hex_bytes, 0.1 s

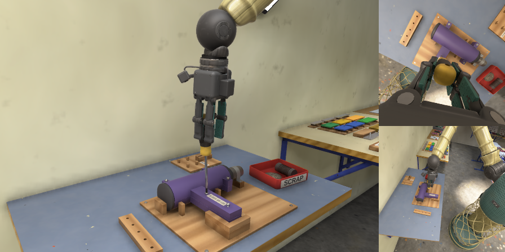R 50 187 671, -3 100 5, 60 -2 80, 31. Base. Camera 411, 0 25 97, 100 -1 0

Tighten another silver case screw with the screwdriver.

81082A7DA7CB7FC454CD0800800800
